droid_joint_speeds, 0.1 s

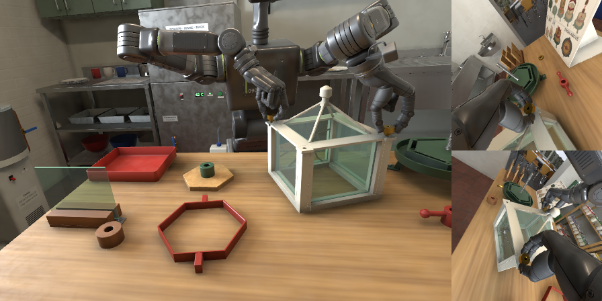R joints 127 41 -103 118 -83 50 -158, 439 -38 189, 0 0 -100, 54 84 0, 19, tips 15 30 124, 24 64 126, 6 64 125, -10 42 56, -22 41 51. L joints 124 12 -119 61 95 -107 130, 612 193 188, 1 0 -100, 3 -100 0, 19, tips 15 -29 124, 24 -63 125, 6 -63 125, -10 -42 56, -22 -42 51. Torso joints 177. Base. Camera 1163 -196 399, -92 3 -39, 6 100 -7

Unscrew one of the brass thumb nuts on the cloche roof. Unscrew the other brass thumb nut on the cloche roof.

[0.11, -0.04, -0.08, 0.11, -0.30, 0.04, 0.66, 0.94, 0.000, -0.051, 0.010, 0.005, 0.031, 0.005, 0.000, 0.026, 0.006, 0.000, 0.000, 0.000, 0.000, 0.000, 0.000, 0.09, 0.19, 0.04, 0.41, -0.18, 0.24, -0.27, 0.82, -0.010, 0.045, 0.010, 0.005, -0.031, 0.006, 0.000, -0.026, 0.006, 0.000, 0.000, 0.000, 0.000, 0.000, 0.000, 0.000, 0.000, 0.000, 0.00]
